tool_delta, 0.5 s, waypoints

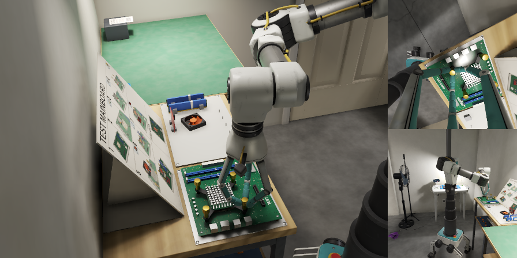R 80 625 557, 0 100 0, -71 0 71, 10, tips 0 -12 199, 10 6 199, -10 6 199. Camera 681, -3 60 80, 100 6 0

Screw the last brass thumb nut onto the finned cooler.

R500499501500500561490t500511496i486490494m514491494
